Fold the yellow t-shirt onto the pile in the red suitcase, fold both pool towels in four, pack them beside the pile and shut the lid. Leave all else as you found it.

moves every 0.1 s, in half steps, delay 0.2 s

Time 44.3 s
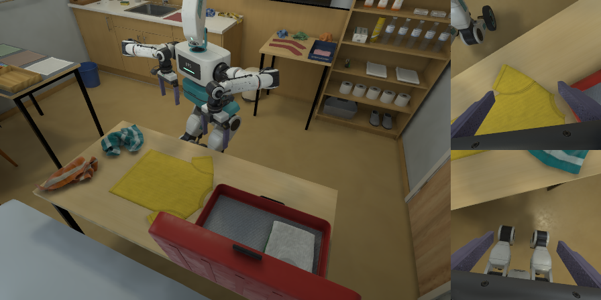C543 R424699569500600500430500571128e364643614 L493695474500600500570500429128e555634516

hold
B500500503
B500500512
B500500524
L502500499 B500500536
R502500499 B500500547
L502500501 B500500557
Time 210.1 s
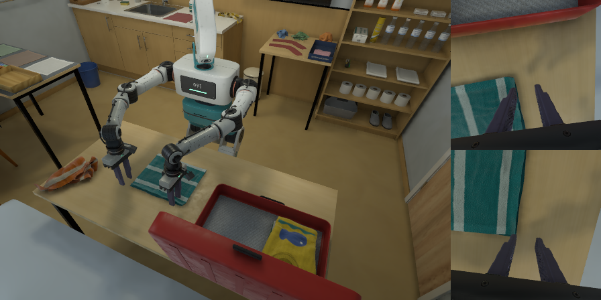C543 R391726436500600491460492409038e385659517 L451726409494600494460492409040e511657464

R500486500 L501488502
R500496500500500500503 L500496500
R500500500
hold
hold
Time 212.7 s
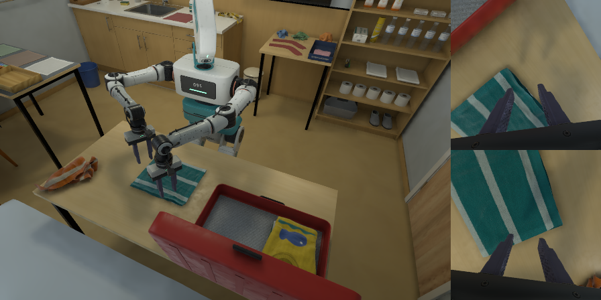C543 R407721465497600492420493440050e366654532 L443721416496600495420494440049e504655467

R530500531501532498500 L482500518501532498500e486494508
R537504527501534498500 L480502518499532498500
R544508523501534498503 L476510519499532498500
R550512521501532498500 L474514520499534498500
R555516518501532496500 L475516522499534498500
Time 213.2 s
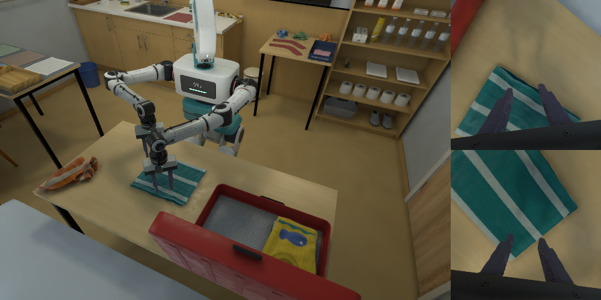C543 R415722474496600493406494467050e366652533 L438721420498600495406496466052e500654469

R558518513499534496500 L475520522500532500500
R559520510499534498500 L475522522500532500500
R556522507501532498500 L476524519499532498500
R551522504501530496500 L478526519499530498500
R547522503499530496500 L480524516500530500500
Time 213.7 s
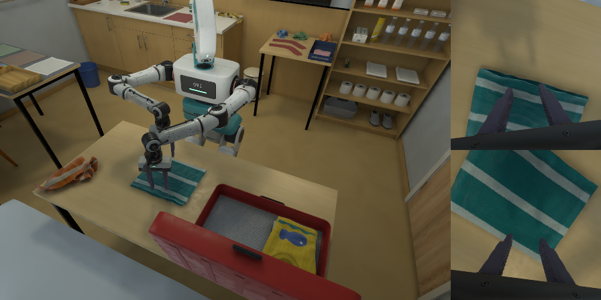C543 R430726478497600494400496498053e372654527 L431726426498600496400498497052e496657471

R542522503499528498500e528506480 L485522515500528500500
R534520501499526498500e526502482 L489522512499526498500
R527518499499526498500 L490520509499526498500
R518518499499524498500 L493518506500524500500
R515516500499520498500 L497516503500520500500
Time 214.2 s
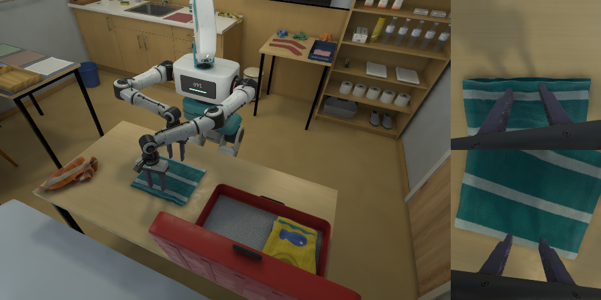C543 R443732479497600495404499528053e380656520 L426733431498600496404499528052e491661473

R510514499499512498500 L501514502499512498500
R504512499 L501510502500506500500
R502512499500502500500 L500510500
R502510501 L500510500
R502510499 L500510500
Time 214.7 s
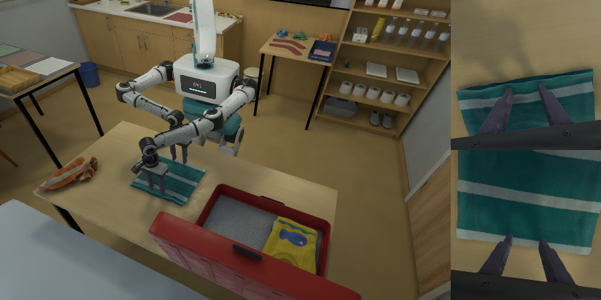C543 R446736479498600495408500540053e382659519 L426737432498600497408500540052e491664473

R502508499 L500508500
R502508499 L500508500
R502508499 L500506500
R500508500 L500506500
R500506500 L500506500
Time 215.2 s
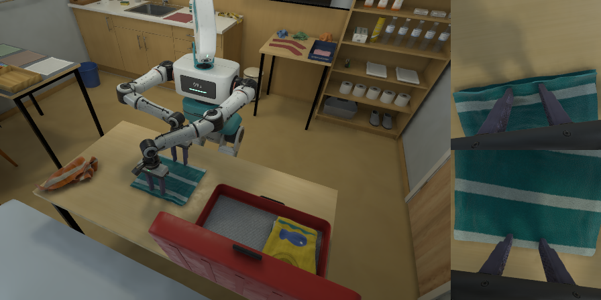C543 R447739479498600495409500540053e383660518 L426740432498600497408499540052e491665474

R500504500
hold
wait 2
R500504500 L501504502
R500508500 L501506502501500498500
R500510500 L502508499
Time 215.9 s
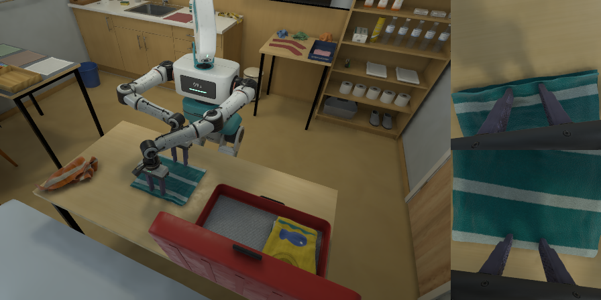C543 R447740479498600495409500540053e383661518 L426741432498600497408499540052e491666474

R501508502499498498497 L500508500
R501506502499498498509
R500504500500500500500
hold
R500502500500500500490
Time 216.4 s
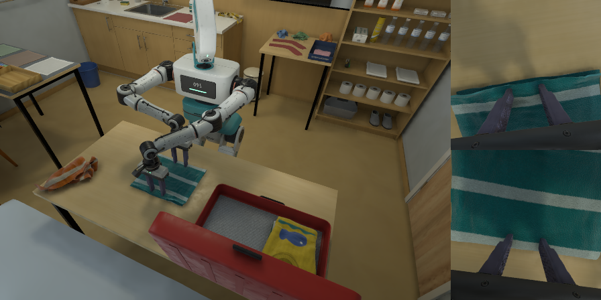C543 R447742479498600495408501540053e383662518 L426742432499600497408500540052e489667475

hold
hold
R500504500 L500504500
R500506500502500499510 L500506500
L500508500
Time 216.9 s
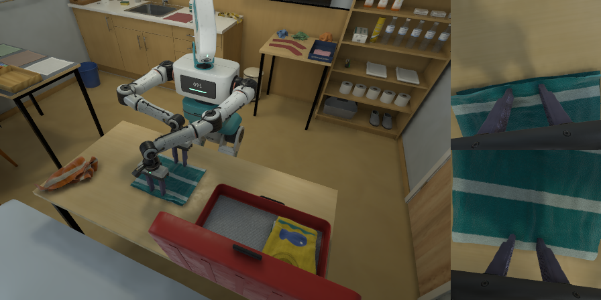C543 R447742479498600494408501540042e383662518 L426742432499600497408500540052e489667475

R500506500 L500508500
R500508500 L500510500
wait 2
R498508501
R498510501500500500494 L500510500500500500494
hold
R498508501 L502512499
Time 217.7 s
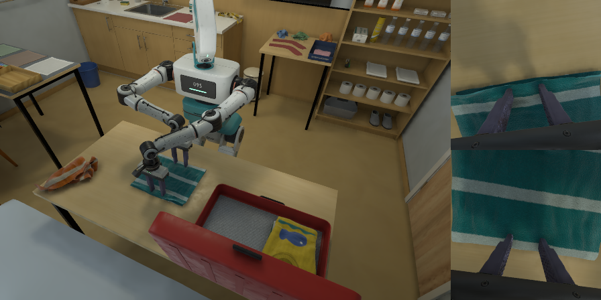C543 R447742479498600495408501540052e383663518 L426742432499600497408500540052e489667475

R498508501500500500497
hold
hold
R500508500502500501495 L500510500501500498493
hold
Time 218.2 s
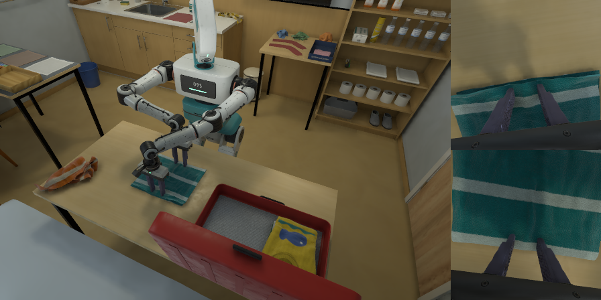C543 R447742479498600494408501540044e383663518 L426742432499600497408500540046e489667475

L500512500500500500500
hold
R500510500500500500493 L500512500500500500493
hold
R498508501 L500510500
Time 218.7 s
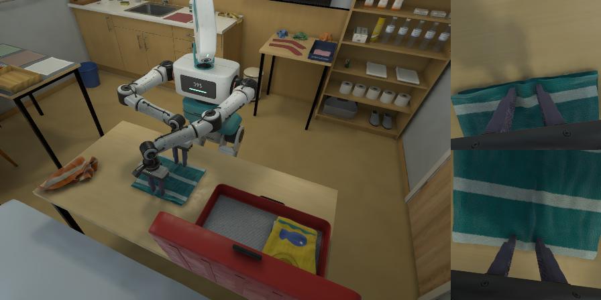C543 R447742479498600495408500540039e383663518 L426742432499600497408500540040e489667475

hold
R498510501502500499493 L500512500500500500493
hold
R498508501 L502510499
hold
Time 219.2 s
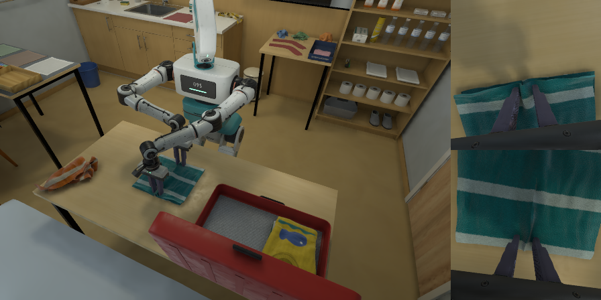C543 R447742479498600495408500540027e383663518 L426742432499600497408500540027e489667475

R498508501500500500493 L502510499502500499493
hold
R498510501
hold
R498508501502500499492 L502512499499500498493
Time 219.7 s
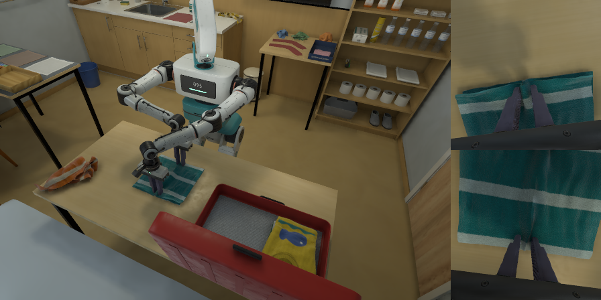C543 R447742479498600494408501540021e383663518 L426742432499600497408500540020e489667475

hold
R498510501
hold
R498510501501500502494 L500510500500500500493
hold
L502512499
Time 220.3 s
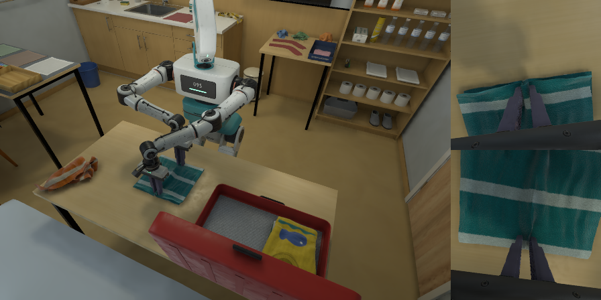C543 R447742479499600495408501540015e383663518 L426742432499600497408501540015e489667475

hold
R498510501502500499495 L502510499502500499494
R498510501502500499495
L502512499
hold
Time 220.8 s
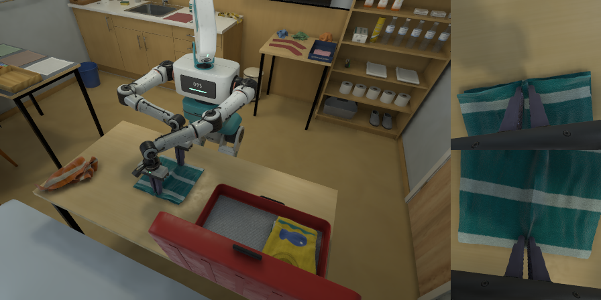C543 R447742479498600494408500540008e383663518 L426742432499600497408500540012e489667475

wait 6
R498506501 L502508499
R498502501 L502504499
R498498501 L502500499
R498492501 L502494499
R498486501502502499500 L502488499
R500482500 L502482499
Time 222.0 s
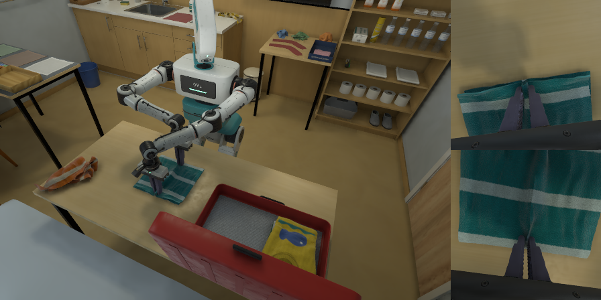C543 R447742479498600495408500540008e383662518 L426742432499600497408500540012e489667475

R500476500502500499500 L502476499
R500472500 L500470500
R498466499 L500464500498500501500
R498460499 L500460500
R499454498499500502500 L499456498496500501500
